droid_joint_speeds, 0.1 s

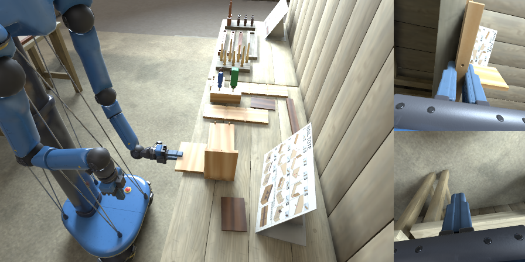R joints 6 -21 131 0 -102 -6, 324 -243 119, 13 -1 -99, 0 100 -1, 0. L joints -37 -2 47 -130 -56 57, 486 89 8, 100 5 0, 0 0 100, 15. Torso joints 717. Base. Camera 712 -723 993, -12 71 -69, 99 17 -1

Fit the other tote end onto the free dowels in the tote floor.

[-0.03, 0.02, 0.02, 0.00, -0.04, 0.03, 0.57, -0.07, -0.38, 0.86, 0.31, 0.20, -0.44, 1.00, 0.000, 0.000, 0.000, 0.00]
